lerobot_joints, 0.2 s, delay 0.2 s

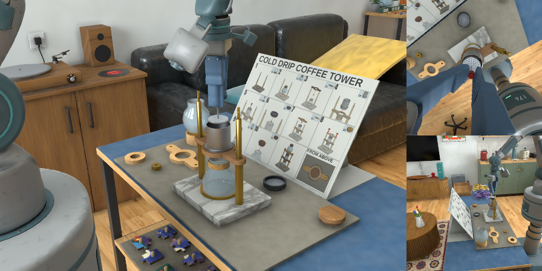R joints -11 20 114 0 46 -124, 495 94 257, 0 0 -100, -71 -71 0, 11. Torso joints 202. Base. Camera 44 -644 542, 45 80 -39, 86 -50 -4
{"j1.pos": -11.4, "j2.pos": 19.6, "j3.pos": 114.1, "j4.pos": 0.2, "j5.pos": 46.2, "j6.pos": -123.8, "grip.pos": 13, "t1.pos": 201.8, "forward.pos": 0.0, "left.pos": 0.0, "turn_left.pos": 0.0}

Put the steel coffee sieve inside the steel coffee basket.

{"j1.pos": -11.9, "j2.pos": 20.3, "j3.pos": 113.6, "j4.pos": -1.2, "j5.pos": 46.7, "j6.pos": -122.4, "grip.pos": 8, "t1.pos": 201.8, "forward.pos": 0.1, "left.pos": 0.2, "turn_left.pos": 0.0}
